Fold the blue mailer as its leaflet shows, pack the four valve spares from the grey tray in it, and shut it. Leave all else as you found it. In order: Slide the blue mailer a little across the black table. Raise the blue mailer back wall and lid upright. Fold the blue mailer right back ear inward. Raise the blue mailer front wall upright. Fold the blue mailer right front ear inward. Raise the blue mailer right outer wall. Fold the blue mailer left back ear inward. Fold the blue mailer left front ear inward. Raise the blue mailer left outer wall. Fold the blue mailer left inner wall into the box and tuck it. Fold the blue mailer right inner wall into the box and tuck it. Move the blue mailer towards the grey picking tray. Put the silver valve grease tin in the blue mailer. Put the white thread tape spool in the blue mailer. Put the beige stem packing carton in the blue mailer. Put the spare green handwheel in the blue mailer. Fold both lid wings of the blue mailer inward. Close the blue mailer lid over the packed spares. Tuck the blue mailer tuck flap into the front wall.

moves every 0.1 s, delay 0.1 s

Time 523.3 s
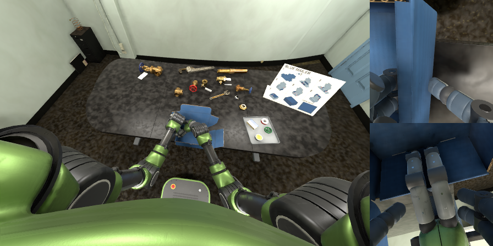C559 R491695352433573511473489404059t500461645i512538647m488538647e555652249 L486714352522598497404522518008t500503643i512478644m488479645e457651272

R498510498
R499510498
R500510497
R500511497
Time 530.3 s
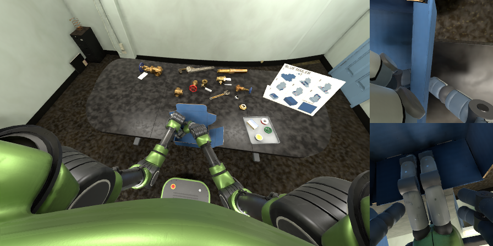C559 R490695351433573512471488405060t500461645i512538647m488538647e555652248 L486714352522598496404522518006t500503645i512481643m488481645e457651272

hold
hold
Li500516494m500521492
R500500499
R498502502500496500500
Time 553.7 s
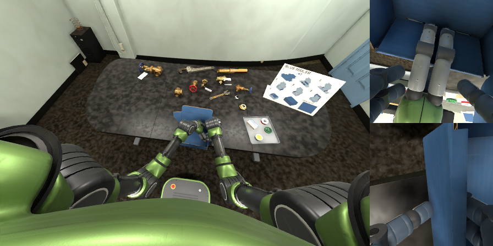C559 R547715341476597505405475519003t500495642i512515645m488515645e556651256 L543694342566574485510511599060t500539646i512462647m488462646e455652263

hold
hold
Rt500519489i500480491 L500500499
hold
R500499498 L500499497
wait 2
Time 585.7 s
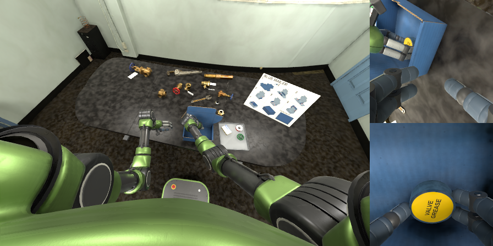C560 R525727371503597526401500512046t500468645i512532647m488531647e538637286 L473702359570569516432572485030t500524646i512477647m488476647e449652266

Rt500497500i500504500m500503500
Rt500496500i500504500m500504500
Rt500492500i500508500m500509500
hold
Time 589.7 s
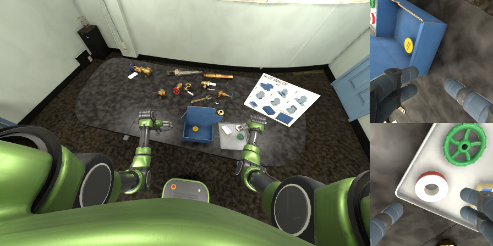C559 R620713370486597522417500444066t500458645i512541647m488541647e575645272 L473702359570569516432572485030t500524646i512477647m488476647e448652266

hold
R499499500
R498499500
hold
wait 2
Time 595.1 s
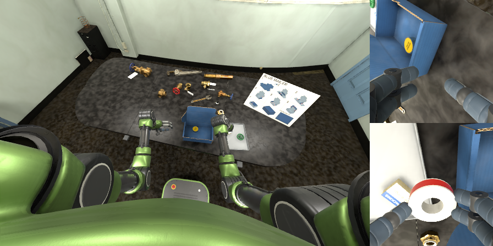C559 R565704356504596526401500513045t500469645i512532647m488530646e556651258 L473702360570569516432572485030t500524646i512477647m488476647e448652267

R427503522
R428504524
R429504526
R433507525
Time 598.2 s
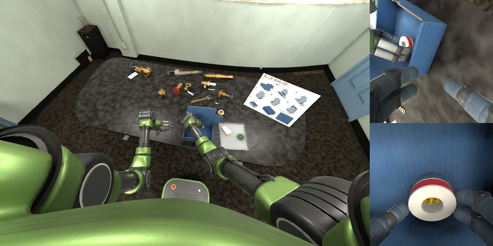C559 R525722371503597526401500513053t500465645i512536647m488534647e539639284 L473702359570569516432572485030t500524646i512477647m488476647e449652266

Rm500504500
Rt500498500
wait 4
R501496498
R502479495
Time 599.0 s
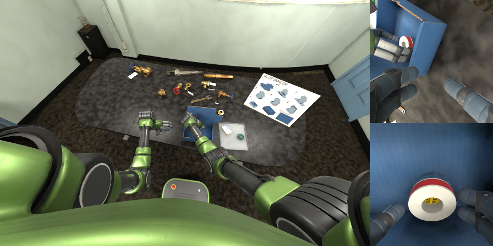C559 R525722371503597526401500513062t500460645i512539647m488538646e539639284 L473702359570569516432572485030t500524646i512477647m488476647e449652266

R504461490
R512451479
R523452470
R540464468498500500500
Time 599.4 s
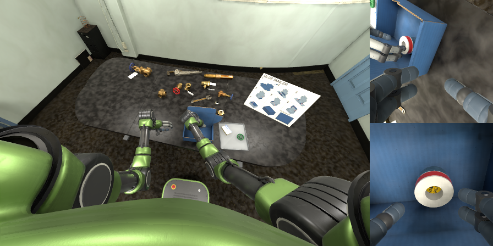C560 R526713369503597526401500513062t500460645i512539647m488538646e541642278 L473702359570569516432572485030t500524646i512477647m488476647e449652266

R555477472495500500500
R567487477494500500500
R573494481493500501500
R576497483493500501500
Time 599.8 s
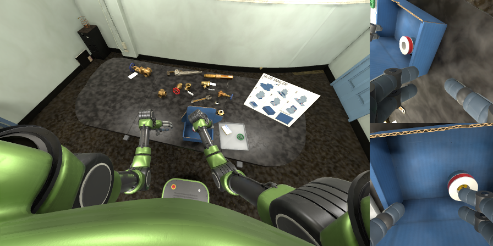C559 R544704359503598522401500513062t500460645i512539647m488539646e551649266 L473702360570569516432572485030t500524646i512477647m488476647e448652267

R576498484493500500500
R575498485494500500500
R572499487494499500500
R565500493494496500500
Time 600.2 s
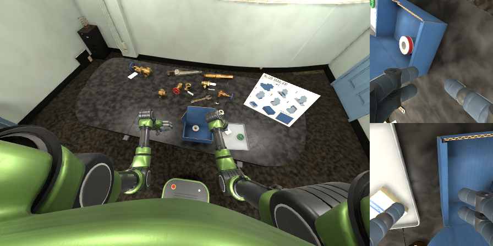C559 R568703355501599514401500512062t500460645i512539647m488539646e557650262 L473702359570569516432572485030t500524646i512477647m488476647e448652267

R556502501495492500500
R544503511497482499500
R533505520499473499500
R523507528500467499500
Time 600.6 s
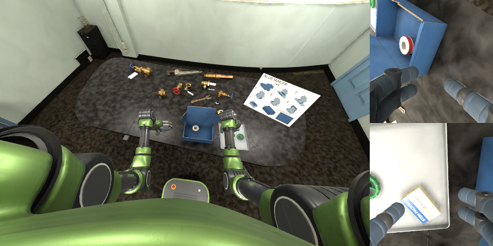C559 R585704355500600509400499500062t500460645i512539647m488538646e561649265 L473702359570569516432572485030t500524646i512477647m488476647e448652267

R516509532500466499500
R510518530501471499500
R505526524501478500500
R503523515501486500500
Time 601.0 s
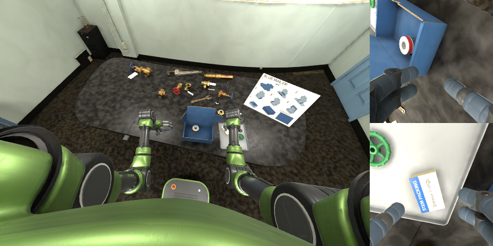C559 R590707364497600508405500469062t500460645i512539647m488539646e562648269 L473702359570569516432572485030t500524646i512477647m488476647e448652267

hold
hold
hold
hold
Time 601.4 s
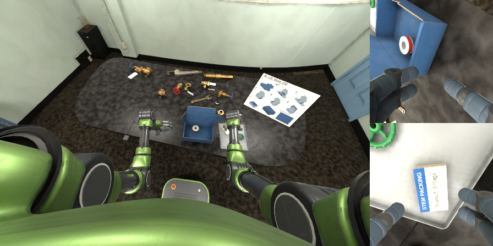C560 R591713368496600508409500458062t500460645i512539647m488539646e563647271 L473702359570569516432572485030t500524646i512477647m488476647e448652266

hold
hold
hold
R499500499
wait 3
R499508500
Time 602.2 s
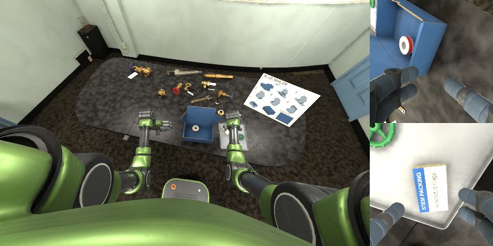C559 R591713368496600508409500458062t500460645i512539647m488539646e563647271 L473702359570569516432572485030t500524646i512477647m488476647e448652267

R499517500500499500500
R499524501
R499527501
R499528501500499500500
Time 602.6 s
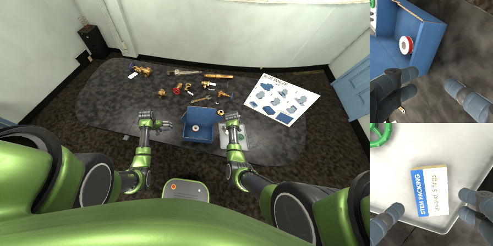C559 R590719368496600508410500457062t500460645i512539647m488538646e563647273 L473702359570569516432572485030t500524646i512477647m488476647e448652267

R499526501
R499519501
R499510500501499500500
hold
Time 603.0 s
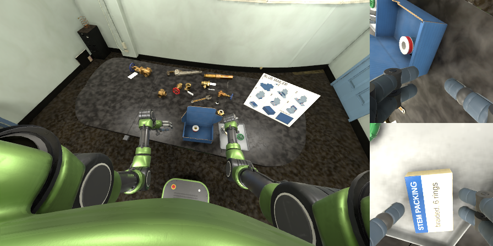C560 R590727369496600507410500456062t500460645i512539647m488538646e564646275 L473702359570569516432572485030t500524646i512477647m488476647e448652266

hold
hold
hold
Rt500505500i500495500m500495500
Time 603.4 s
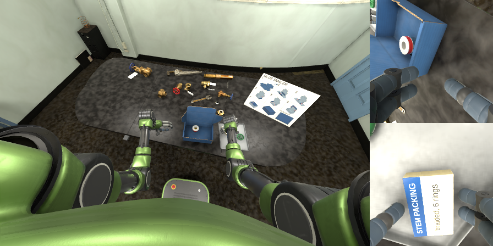C559 R590727369496600508410500456062t500460645i512539647m488538646e564646275 L473702359570569516432572485030t500524646i512477647m488476647e448652267

hold
Rt500505500i500495500m500495500
Rt500505500i500495500m500495500
Rt500505500i500495500m500495500
Rt500505500i500494500m500495500
Rt500500501i500494500m500499500
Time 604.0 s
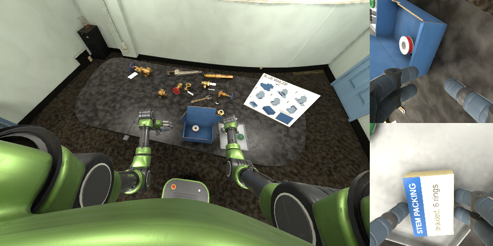C559 R590727369496600508410500456047t500467646i512532647m488531647e564646275 L473702359570569516432572485030t500524646i512477647m488476647e448652266

Rt500503499i500498499m500498499
Rt500508498i500495498m500495499
R500500499t500513497i500493498m500492499
Ri500492498
Ri500491499m500491499
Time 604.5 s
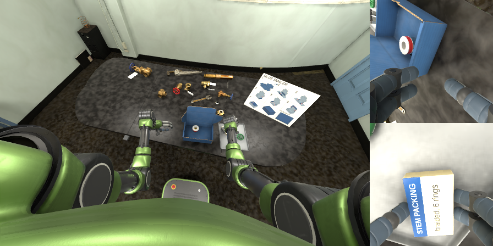C559 R590727369496600508410500456045t500469645i512531646m488531646e564646275 L473702359570569516432572485030t500524646i512477647m488476647e448652266

Ri500491498m500491498
hold
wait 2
R500488499
R500468499
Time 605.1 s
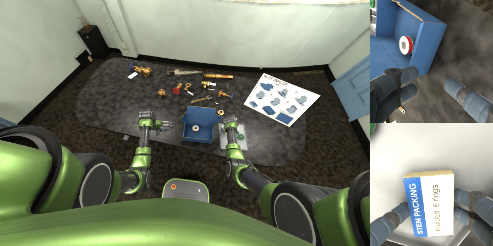C559 R590727369496600508410500456045t500469645i512531646m488530646e564646275 L473702359570569516432572485030t500524646i512477647m488476647e448652267

R500452496500502500500
R499446491500505500500
R497452483500513500500
R495464473499523500500
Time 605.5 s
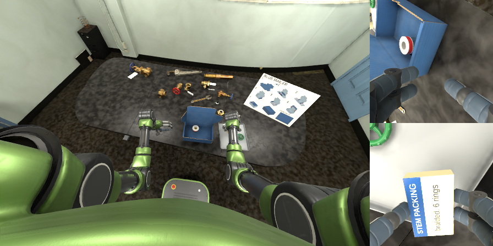C559 R590712367497600509408500461045t500469645i512531646m488530646e563648270 L473702359570569516432572485030t500524646i512477647m488476647e448652266

R491475467499531500500
R487483465499536500500
R479488468500534500500
R470492474500529500500
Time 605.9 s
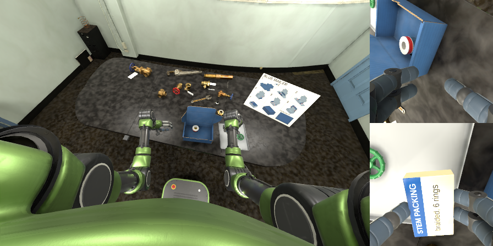C559 R586705357499600509400500495045t500469645i512531646m488530646e561649264 L473702359570569516432572485030t500524646i512477647m488476647e448652267

R457495483500520500500
R445499492
R434501500
R427503505
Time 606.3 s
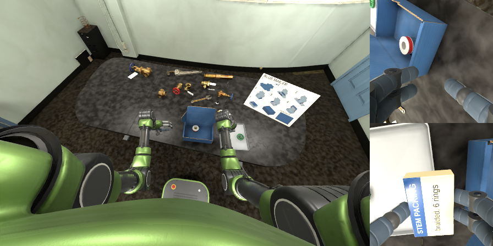C559 R570704353501600509401500512045t500469645i512531646m488530646e557650264 L473702359570569516432572485030t500524646i512477647m488476647e448652267

R424504508
R423506509
R431512508
R445522506
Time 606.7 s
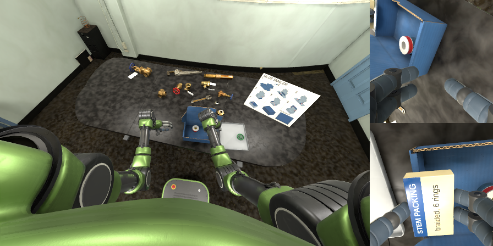C559 R549706356502600509401500512045t500469645i512531646m488530646e552648268 L473702359570569516432572485030t500524646i512477647m488476647e448652267

R463534504
R480545502
R492547500
R498543499
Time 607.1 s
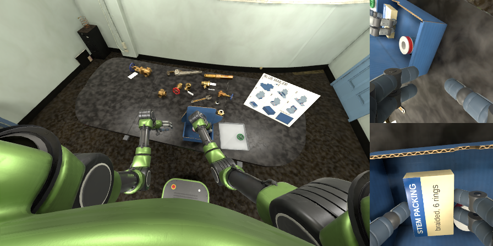C559 R537719358502600509401500512045t500469645i512531646m488530646e546645275 L473702359570569516432572485030t500524646i512477647m488476647e449652267

R500531499
R500518498
hold
hold
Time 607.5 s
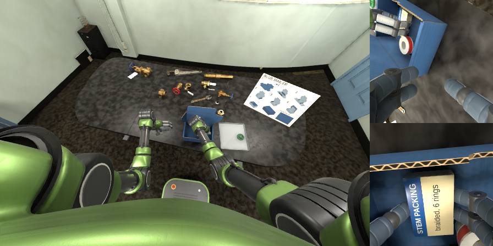C560 R537727357501600509401500512045t500469645i512531646m488530646e546644277 L473702359570569516432572485030t500524646i512477647m488476647e448652266

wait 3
Rt500508498i500494499m500493499
Rt500503500i500498500m500498500
Rt500499500i500501500m500501500
Rt500498500i500502500m500502500
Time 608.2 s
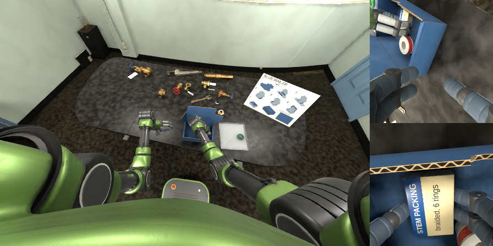C559 R537727357501600509401500512046t500468645i512531647m488531647e546644277 L473702359570569516432572485030t500524646i512477647m488476647e448652266

Rt500497500i500503500m500503500
Rt500496500i500504500m500504500
Rt500489500i500510500m500510500
Rt500491500
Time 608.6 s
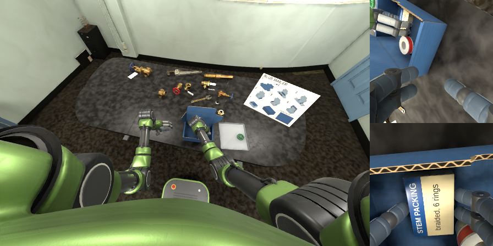C559 R537727357501600509401500512056t500463645i512536647m488536647e546644277 L473702359570569516432572485030t500524646i512477647m488476647e448652267

Rt500493500
hold
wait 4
R501496500
R501479500
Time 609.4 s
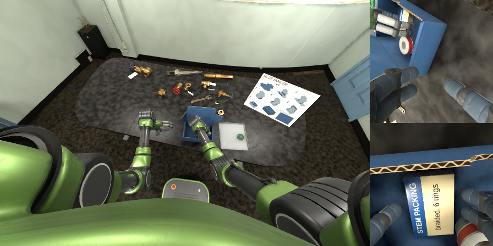C559 R537727357501600509401500512069t500456645i512543647m488542647e546644277 L473702359570569516432572485030t500524646i512477647m488476647e448652267

R502459499
R508444498
R519440496
R536450493
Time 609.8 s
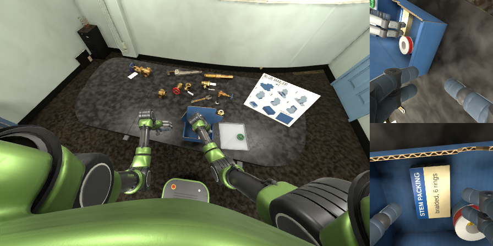C560 R538718357501600509401500512069t500456645i512543647m488542647e547645274 L473702359570569516432572485030t500524646i512477647m488476647e449652266

R552465491
R565480489
R572490488
R576495488
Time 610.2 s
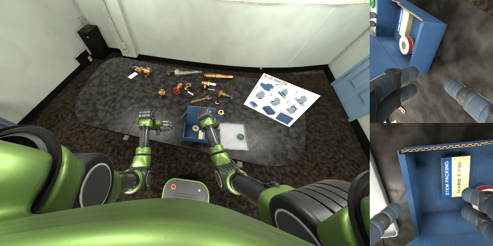C559 R554704355500600509401499512069t500456645i512543647m488542647e554649266 L473702359570569516432572485030t500524646i512477647m488476647e448652267

R575497488500501499500
R573499490500503499500
R569501492500507499500
R564503494500516499500
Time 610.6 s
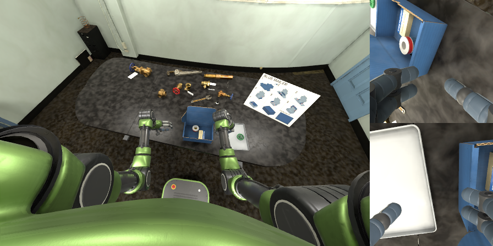C559 R578703352501600509401499514069t500456645i512543647m488542647e559650263 L473702359570569516432572485030t500524646i512477647m488476647e448652267

R559504496500525499500
R554505499500532499500
R551506501500536499500
R549507502500537499500
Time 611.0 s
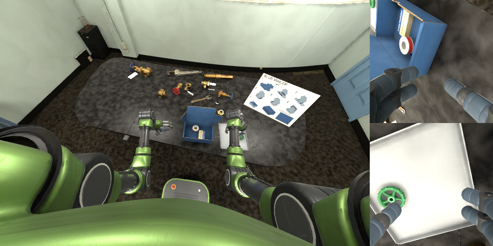C559 R597705351503600508408500540069t500456645i512543647m488542647e564648270 L473702359570569516432572485030t500524646i512477647m488476647e448652267

R546509502500537499500
R539517502500531500500
R530524502500523500500
R518521501
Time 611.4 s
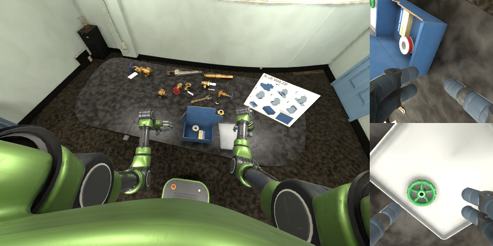C559 R611709352506600506429500571069t500456645i512543647m488542647e571643280 L473702359570569516432572485030t500524646i512477647m488476647e448652266

R509513500
R503505499
R500501499500501499500
hold
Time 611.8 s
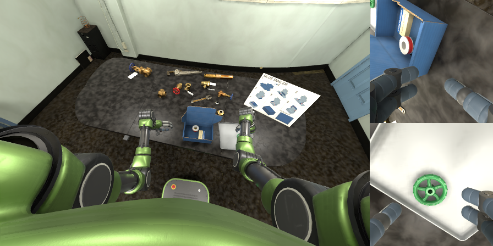C560 R614714352506600506435500576069t500456645i512543647m488542647e572641282 L472702359570569516432572485030t500524646i512477647m488476647e448652266

R499499499
R500500499
R501508500
R502517500
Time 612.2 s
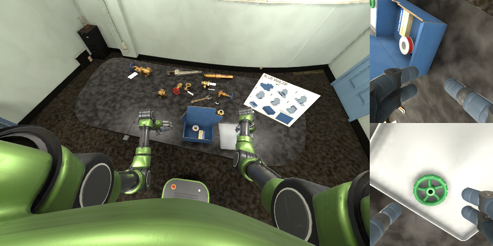C559 R614714352507600505436501577069t500456645i512543647m488542647e572641282 L473702359570569516432572485030t500524646i512477647m488476647e448652266

R502524500
R503527500
R503527500
R502526500
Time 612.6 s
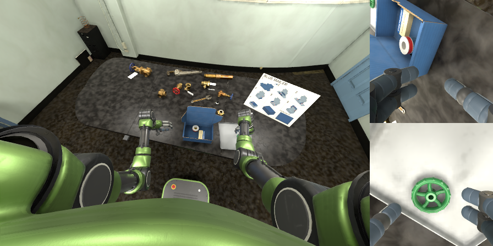C559 R615722353507600505436501577069t500456645i512543647m488542647e574639286 L473702359570569516432572485030t500524646i512477647m488476647e448652266

R501519499
hold
hold
hold
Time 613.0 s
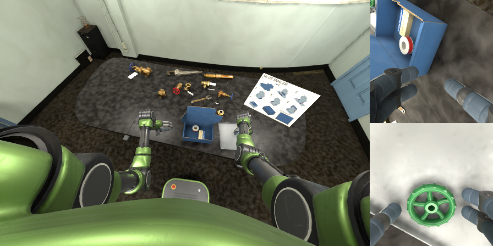C560 R616728353507600505436501577069t500456645i512543647m488542647e575637288 L473702359570569516432572485030t500524646i512477647m488476647e448652266

hold
hold
Rt500505500i500495500m500495500
hold
R500500499500500500500t500505500m500495500
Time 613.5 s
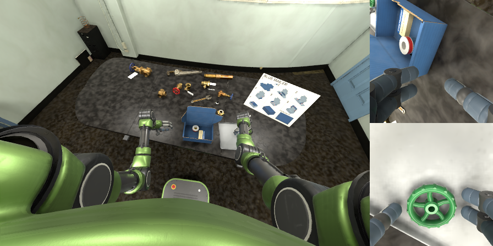C559 R616728353507600506436500577064t500459645i512541646m488540647e575637288 L473702359570569516432572485030t500524646i512477647m488476647e448652266

Rt500505500i500495500m500495500
Rt500505500i500495500m500495500
Rt500505500i500495500m500495500
Rt500501500i500495500m500495500
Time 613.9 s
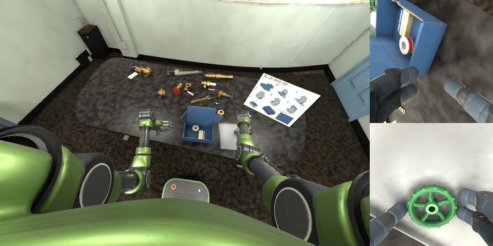C559 R616728353507600506436500577056t500464646i512538646m488535647e575637288 L473702359570569516432572485030t500524646i512477647m488476647e448652267

Rt500499500i500495500m500500499
Ri500495500
Ri500495500
Ri500495500
Ri500495500
Rm500500501
